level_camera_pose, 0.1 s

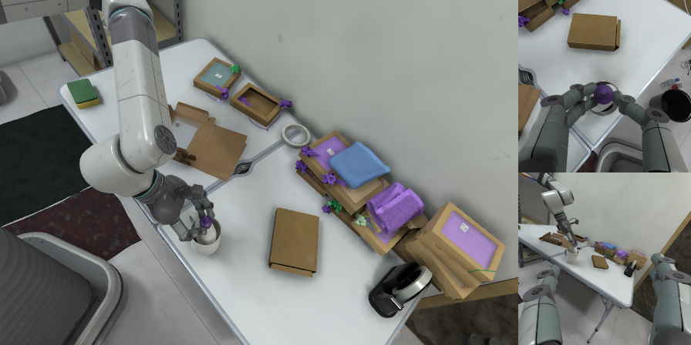R -68 428 -234, 44 7 89, 83 -41 -38, 126, tips 0 -75 146, 12 74 147, -12 74 147. L -18 591 230, 59 81 -6, -12 2 -99, 18, tips 0 18 145, 12 -18 147, -12 -17 147. Camera 1437, 15 84 52, 98 -17 0
R483607192544507589583459462126t500500500i500500500m500500500 L495648308559581494488502401018t500500500i500500500m500500500

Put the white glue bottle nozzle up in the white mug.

L495651308559581494488501401003t500474488i500524489m500522490
